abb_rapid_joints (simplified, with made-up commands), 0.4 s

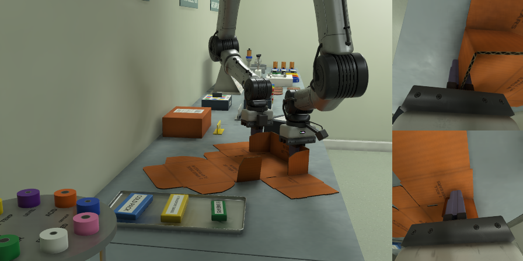R joints -6 34 -88 109 -5 -74 -1, 9 -115 42, 0 0 -100, -100 0 0, 0. L joints 4 28 -106 104 -4 -76 15, -26 86 30, 0 0 -100, 100 0 0, 3. Torso joints 600. Base. Camera 696 1258 432, -32 -92 -23, -95 32 0
T_ROB_R: MoveAbsJ [-5.9,34.4,-87.8,108.9,-5.0,-74.2,-0.6], v10, fine, tool0;
T_ROB_R: g_MoveTo 0.0;
T_ROB_L: MoveAbsJ [4.1,27.8,-106.2,103.6,-3.8,-75.8,15.3], v10, fine, tool0;
T_ROB_L: g_MoveTo 2.5;
Set_torso [600.1];
Set_base [0.0,0.0,0.0];

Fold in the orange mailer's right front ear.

T_ROB_R: MoveAbsJ [-5.0,26.4,-87.0,105.3,-3.8,-78.7,-2.0], v150, fine, tool0;
T_ROB_R: g_MoveTo 0.1;
T_ROB_L: MoveAbsJ [4.0,27.5,-106.2,101.8,-3.7,-74.2,15.3], v20, fine, tool0;
T_ROB_L: g_MoveTo 0.5;
Set_torso [599.0];
Set_base [0.1,0.0,0.0];
